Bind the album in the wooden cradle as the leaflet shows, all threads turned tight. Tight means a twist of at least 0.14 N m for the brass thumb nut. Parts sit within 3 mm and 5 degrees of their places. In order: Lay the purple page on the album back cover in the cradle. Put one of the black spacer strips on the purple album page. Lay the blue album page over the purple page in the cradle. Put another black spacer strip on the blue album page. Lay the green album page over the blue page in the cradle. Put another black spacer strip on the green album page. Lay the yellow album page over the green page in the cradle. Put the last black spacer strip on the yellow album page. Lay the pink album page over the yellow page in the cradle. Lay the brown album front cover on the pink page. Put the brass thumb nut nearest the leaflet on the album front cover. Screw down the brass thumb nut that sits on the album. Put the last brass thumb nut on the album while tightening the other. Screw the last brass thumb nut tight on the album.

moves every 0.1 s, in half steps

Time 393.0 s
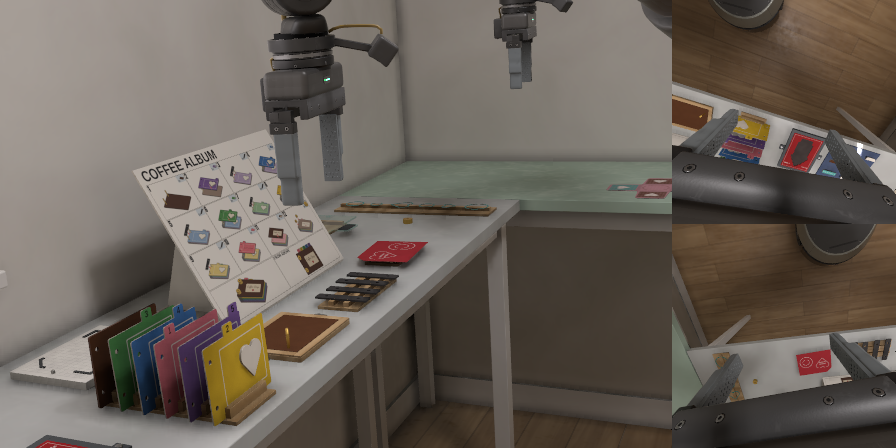C514 R583549678500600500465500406110e643460676 L489553488500600500465500406110e526471440

hold
B504500501
B514500504
B527500508
B541500511
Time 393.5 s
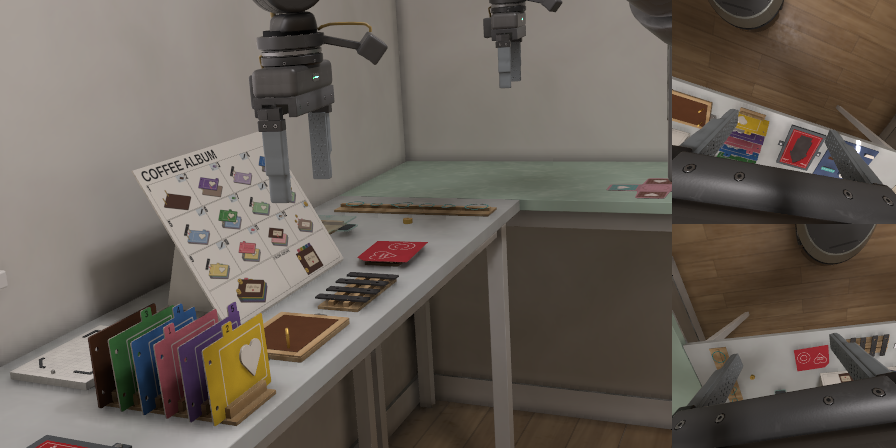C514 R575549679499600500467500406110e636460678 L484552488499600500467500406110e522471441

B552501514
B560501517
B564501518
B565501517
B564501518
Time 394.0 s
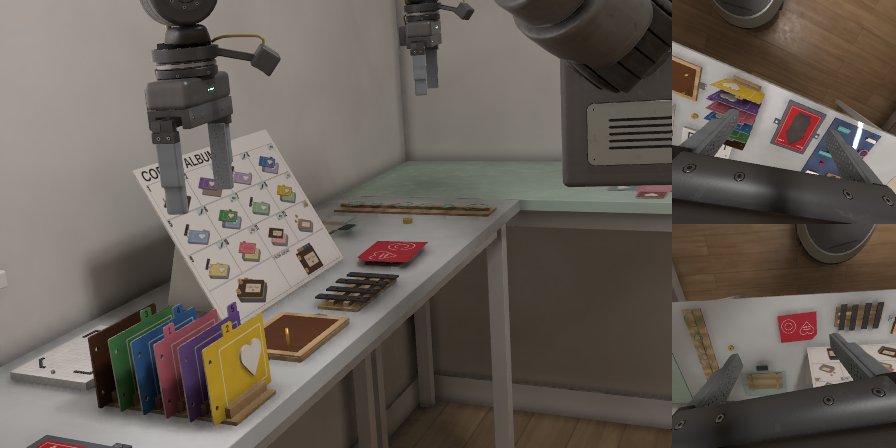C514 R535549685500600500472500404110e600460687 L456553489500600500472500404110e499471444

B559501516
B550501513
B539501510
B526500507
B512500502
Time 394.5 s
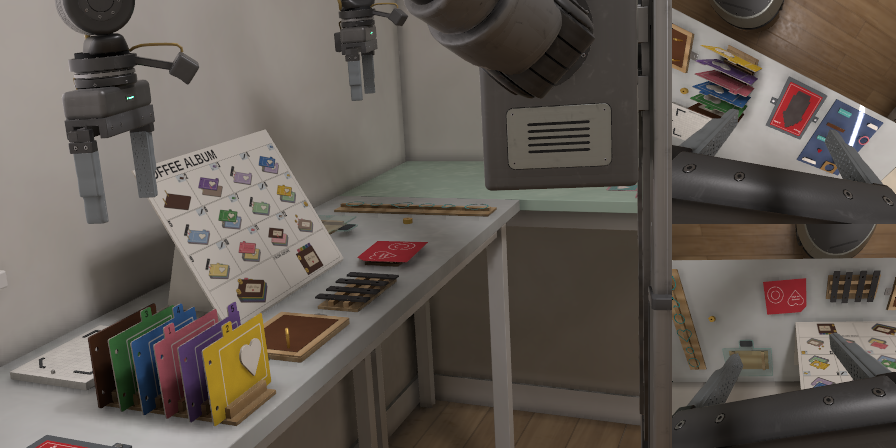C514 R509549688501600500476500403110e570460693 L437554489501600500476500403110e481471445

hold
hold
hold
hold
hold
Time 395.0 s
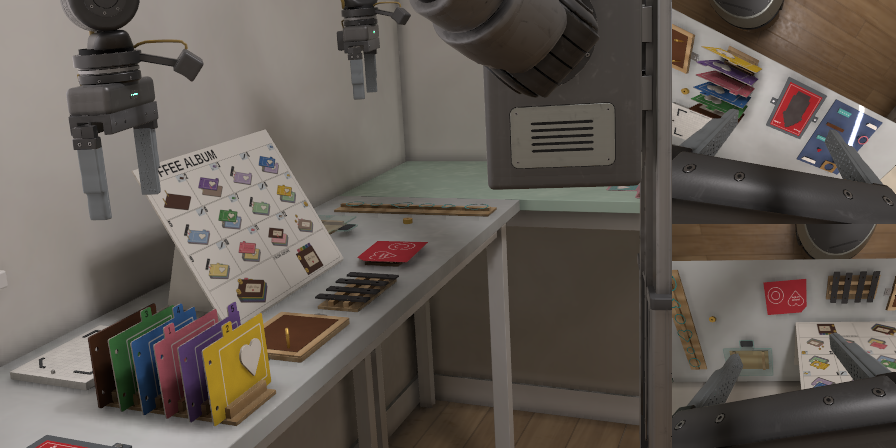C514 R510549688500600500476500403110e570460693 L438553489500600500476500403110e481471446

hold
R504500503
R507500505497498504500
R508502511497496506500
R510504516495494507500
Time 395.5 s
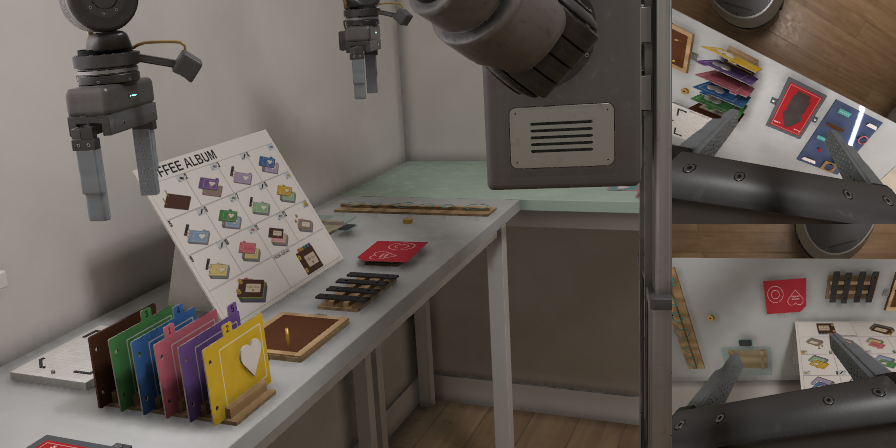C514 R511549689498600498478498403110e572461694 L438553488500600500476500403110e480471446

R511506520494492509500
R513510522492490511500
R514514525492488515500
R517520523489484516500e558548530
R515528521489482520500e560558530
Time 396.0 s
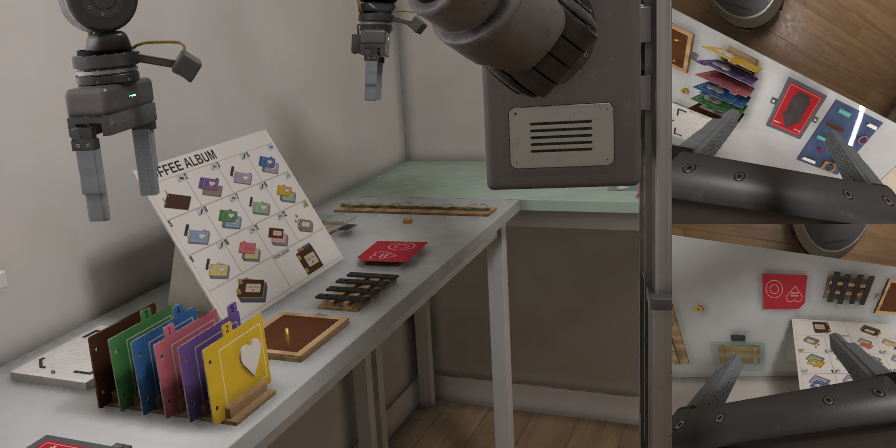C514 R514553694487599490489488401110e583470700 L438553488500600500476500403110e480471446

R510534516486478522500
R505542509486474524500
R498548500488470526500
R490554488487466528500
R478558476489462533500e528618527
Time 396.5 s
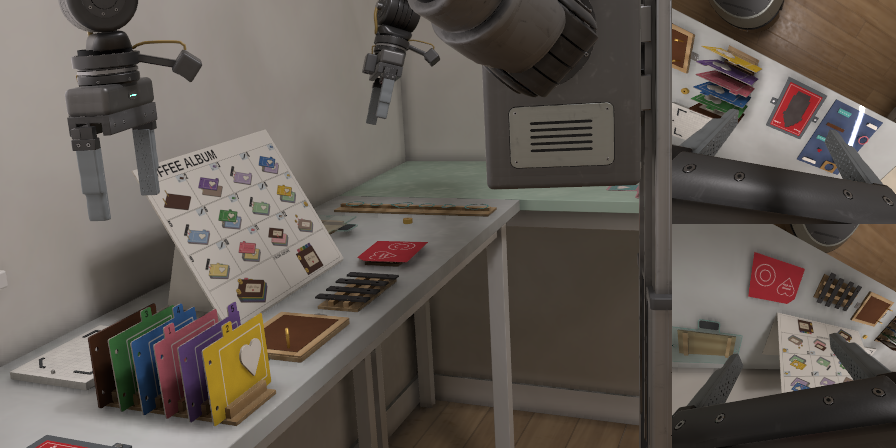C514 R514564695470592473517478404110e596490708 L438553489500600500476500403110e480471446

R466564460488458535500e510630524
R461576443488452535500e493640519
R456584422489446533500e473638514
R447586400490438535500e448638508
R439576379494432538500e429628499
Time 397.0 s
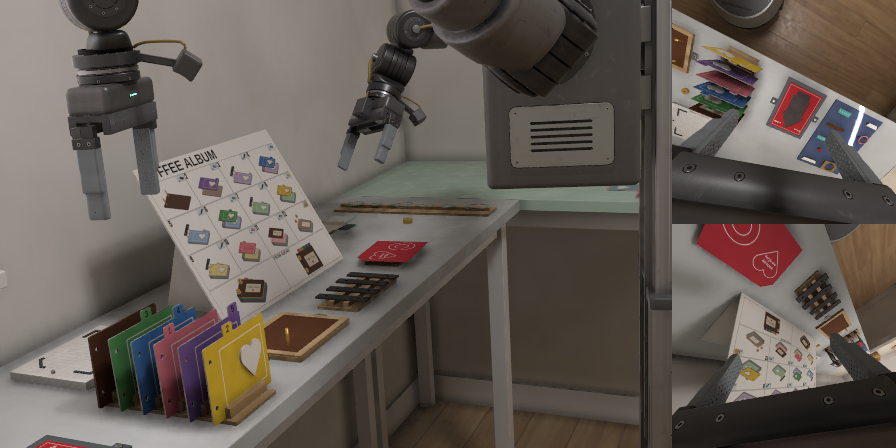C514 R503583677463578449563481425110e593523712 L438553489500600500476500403110e480471446

R432564359495426542500e409620489
R426552342499422546500e390608480
R426538330500418551500e371592471
R432524321504416553500e358572461
R440510318507414554500e350550451
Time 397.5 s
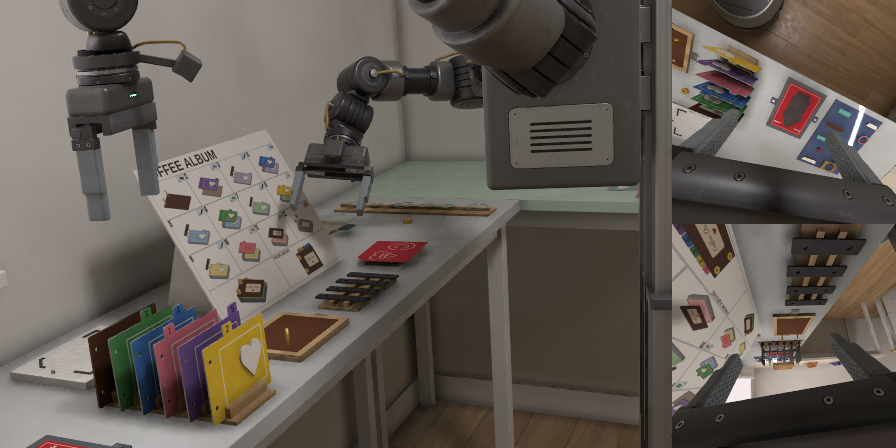C514 R486593637477565428597515483110e565548707 L438553489500600500476500403110e481471446

R453502318509410558500e341528442
R464496322513408559500e341506434
R477492332514408561500e342486424
R489490344517406559500e349466417
R500494364519408558500e361450410
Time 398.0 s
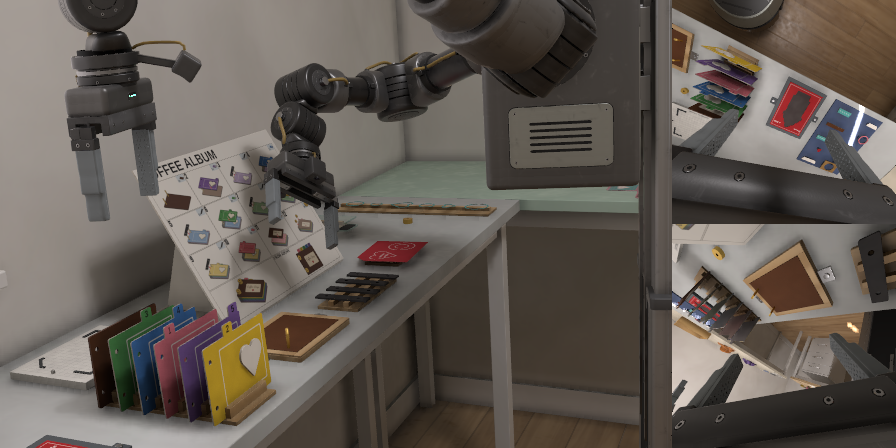C514 R479592596503569427562555555110e526549690 L438553488500600500476500403110e480471446

R507496382521408558500e371434406
R510500400524410554500e386424402
R511504421524414551500e401418401
R510508441527418547500e415414399
R507512459527420545500e431414402
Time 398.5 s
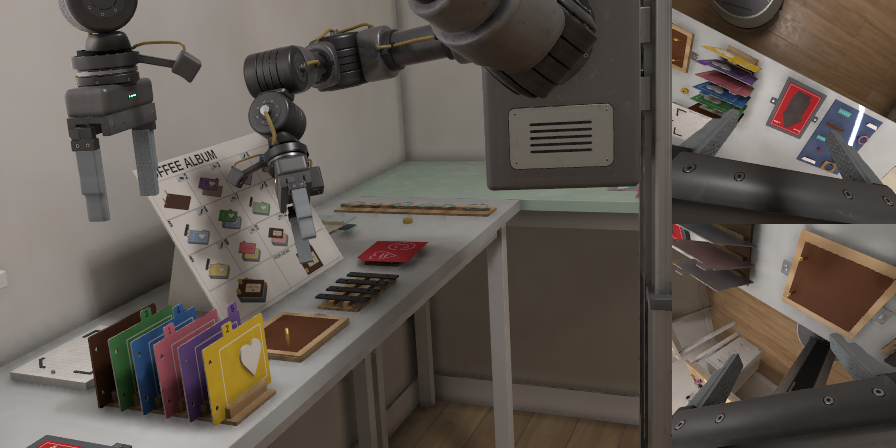C514 R481594575515586452482550584110e499531666 L438553488500600500476500403110e480471446

R502512474528424539500e445416404
R498510488529430535500e456414410
R492508497529436531500e468420412
R489506504528444527500e478426423
R488506510527450523500e485438431
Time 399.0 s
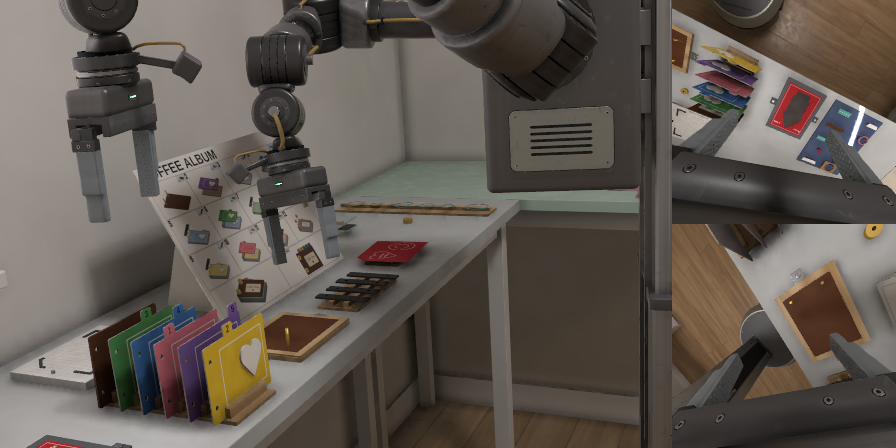C514 R480596573509598482428519567110e489511644 L438553488500600500476500403110e481472446

R486500514523456518500e490448436
R486500514522462516500e494454448
R488500512518470513500e497464455
R490498511515478510500e500472465
R492496509509484506500e500482476
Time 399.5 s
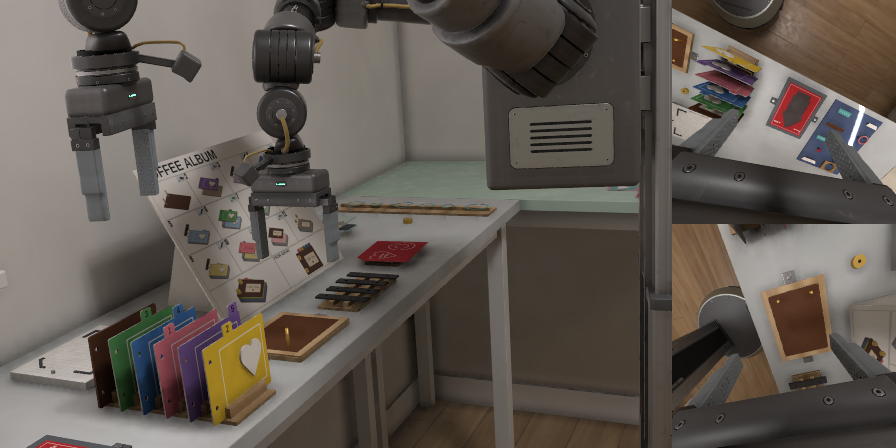C514 R477596576500600499411501546110e488501631 L438553488500600500476500403110e480471446

Re500490488
R498500502502496500500
hold
hold
hold
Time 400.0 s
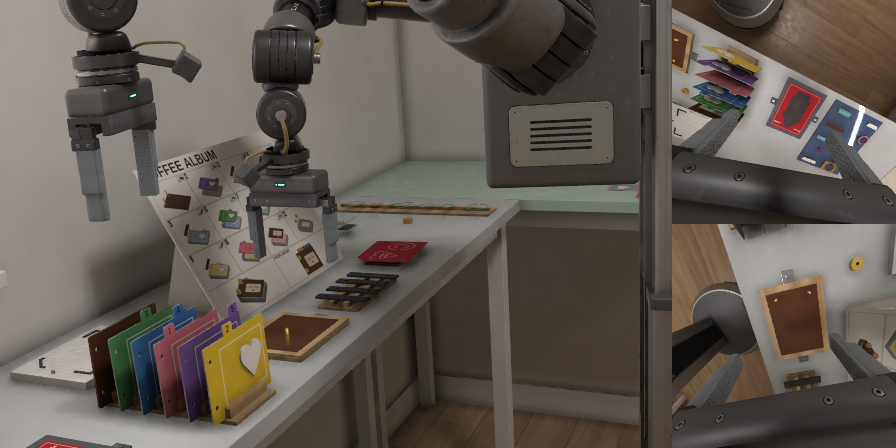C514 R476596576500600500410500544110e488499630 L438553488500600500476500403110e480471446

R496506501 L502500502500504500460
R491518505 L505504509500510500460
R483536507500502500500 L505510517500518500460
R476548508 L506516523500526500460
R472556508 L507520530500534500460
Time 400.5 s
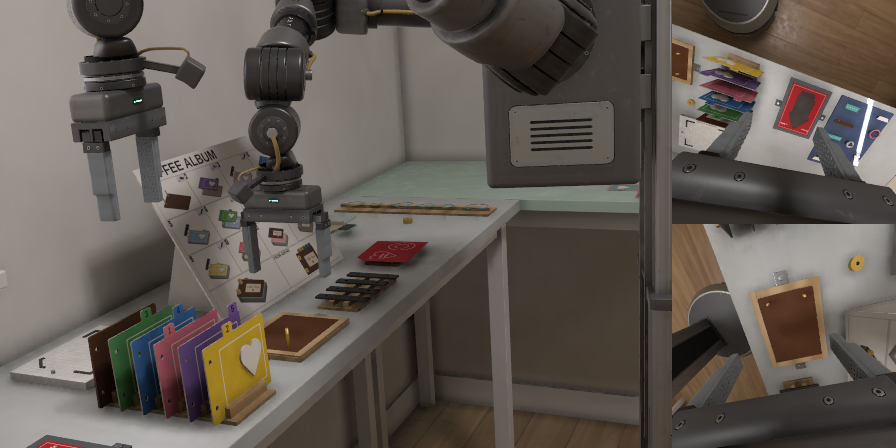C514 R473603578500600500411500545110e487504629 L439555492500600500463500407071e479472447

R477554506 L511524532500540500460
R487546504 L513526534500542498460
R493532503 L515524535500542498500
R498520502 L512524536502542498500
R500510500 L512524536502542500500e488502524
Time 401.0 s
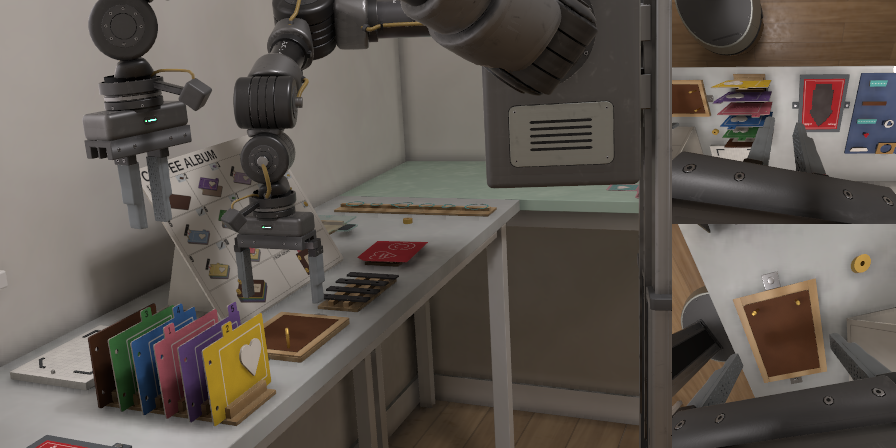C514 R470612579500600500411500545110e486511628 L442562500501600500433501426025e475473451

L511526534500542498500
R500502498 L513526534500542498500
R500500500 L513524534500542498500
L513524534502542500500e479524517
L513524534502540500500e479526519
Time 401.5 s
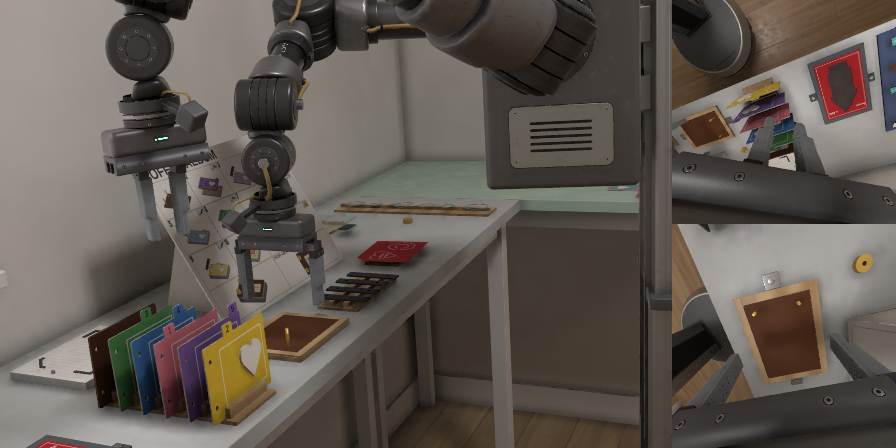C514 R470613578500600500411500545110e486512628 L445568509502600500411502454025e471475458

L513526534500540498500
L511524534500542498500
L510524536500542500500
L512524536502542500500
L514526537500542498500
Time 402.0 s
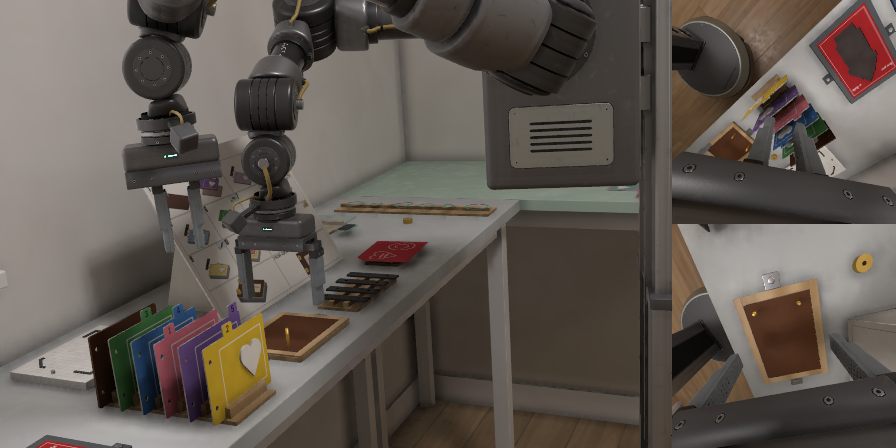C514 R470613578500600500411500545110e486512628 L447574517503600500401503487025e467479464

L513526532500542498500
L511526534500542498500
L511524534502542500500e488508537
L512524536502542500500e490504539
L513524534500540500500
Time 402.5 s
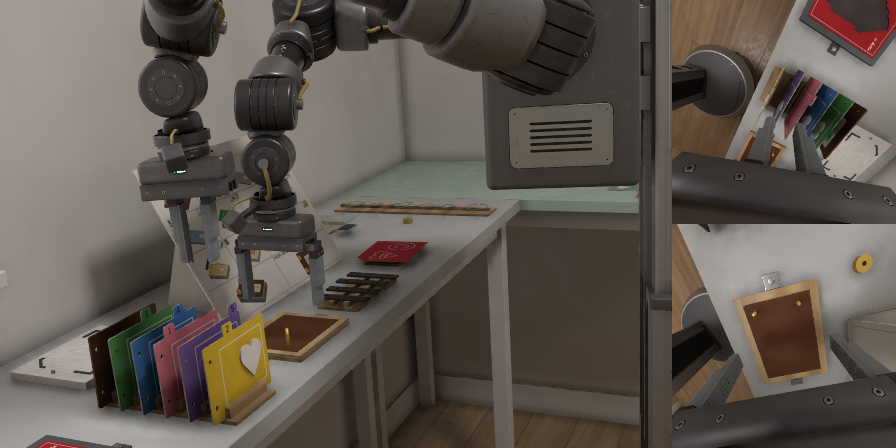C514 R470613578500600500411500545110e486512628 L450580526503600499403504523025e464481473

L513528532500538498500
L510534528500532498500
L507542521500526500500
L504546513500516500500
L503546507500510500500
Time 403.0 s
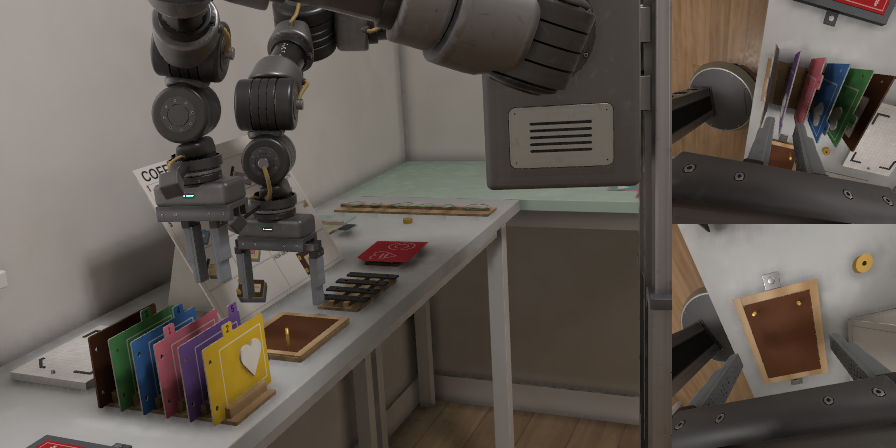C514 R470613578500600500411500545110e486512628 L452590531504600498410505544025e460486481

L502538502
L500526500
L500512500
hold
hold
hold
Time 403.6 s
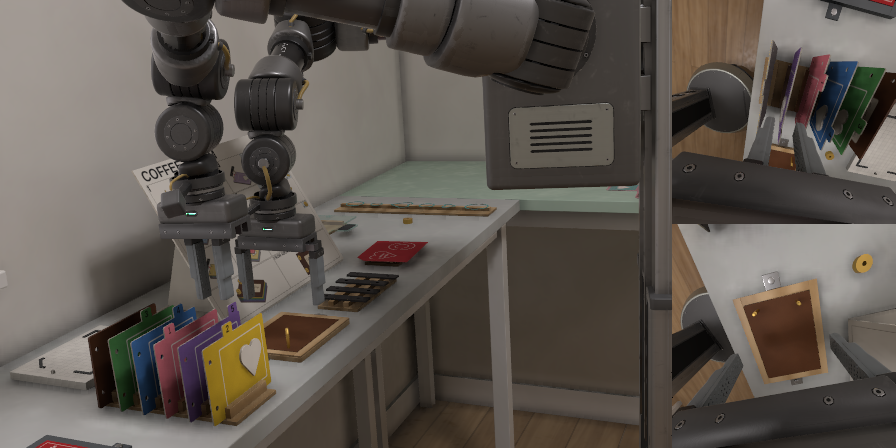C514 R470613578500600500411500545110e486512628 L452594531504600498411505545025e459490482

L500504500
L500510500
L500520500
L502528500
L502538500502500500500
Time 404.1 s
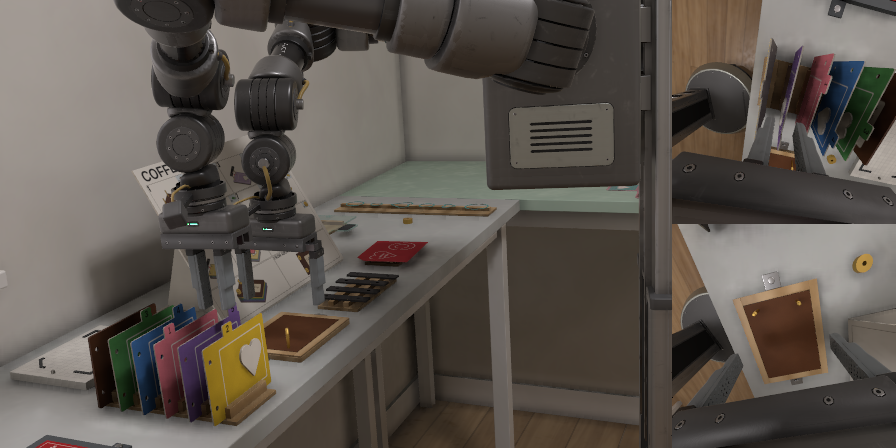C514 R470613578500600500411500545110e486512628 L452599531504600498411505545025e458493483

L502542500e490544496
L500540500e491546494
L502534500
L502526500
L502516502
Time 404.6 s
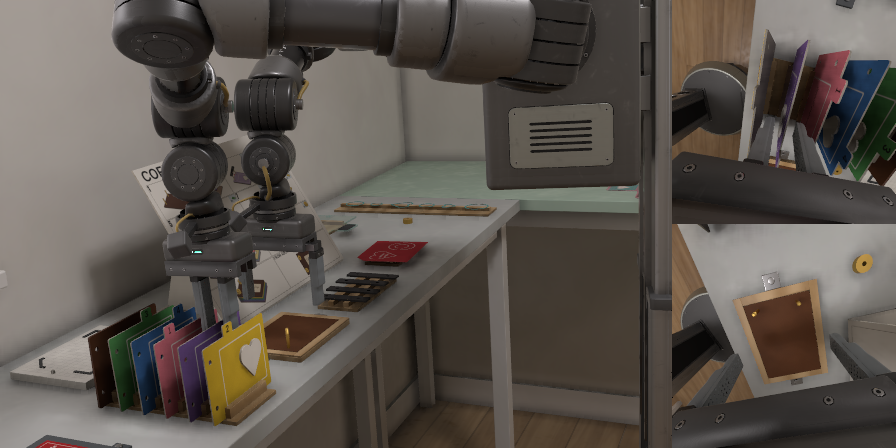C514 R470613578500600500411500545110e486512628 L453607531504600499411504545025e456502483

hold
L500502500
hold
L500500500500500500475
hold
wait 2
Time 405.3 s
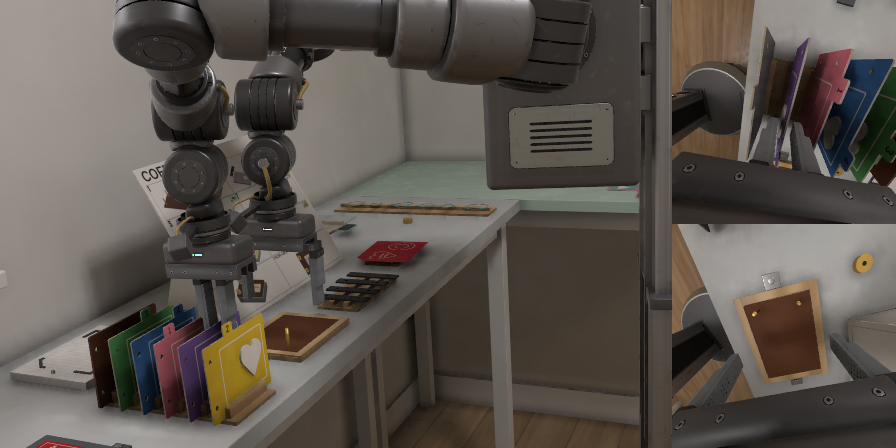C514 R470613578500600500411500545110e486512628 L453608531504600499411504545011e456503483

hold
hold
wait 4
L500496498
L500488498
L500472498
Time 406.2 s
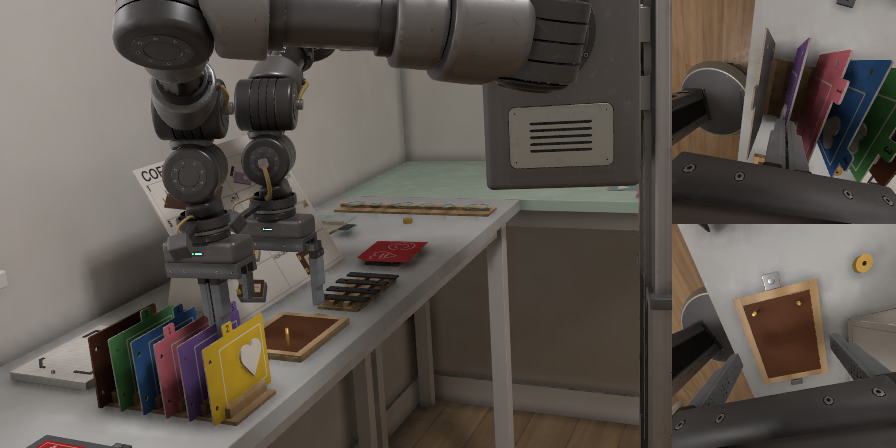C514 R470613578500600500411500545110e486512628 L452607531504600499411504545001e456502482

L500454498
R500496500500500502500 L499432496
R500492498499496504500 L495410493
R503482494500490510500 L495400491498498498500e523426483
R504472488500484514500 L495400493499496496500
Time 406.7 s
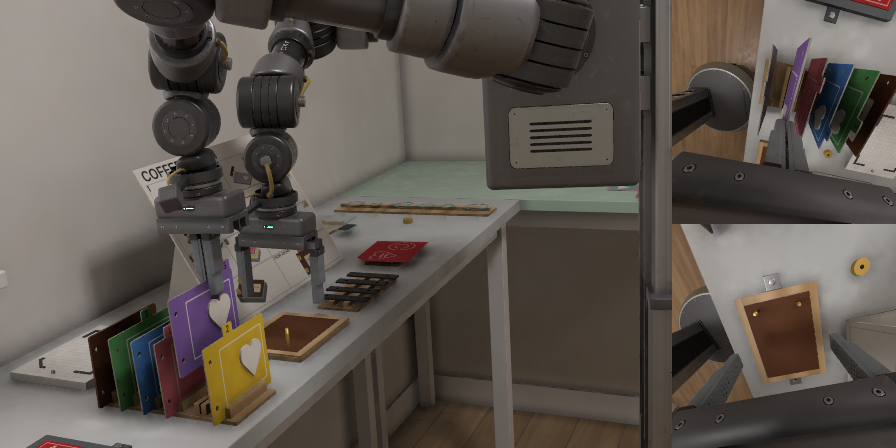C514 R470611578497600500409498542110e486511628 L452590530504600499411504545001e459490478

R505462485501480520500 L498418502500492490500
R505454483502476525500 L501440516499488484500
R505450481502472527500 L505468531498482477500
R505450481502472527500 L507488542497476471500
R503450482502472527500 L510500548497474469500
